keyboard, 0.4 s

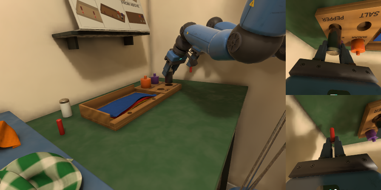R 265 132 882, -39 85 35, -67 0 -74, 13. L 122 152 774, -31 81 49, -84 0 -54, 39. Base. Camera 249, -2 33 94, 100 6 0

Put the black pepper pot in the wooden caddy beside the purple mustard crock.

R> x5 L> d1 f4 w1 x10
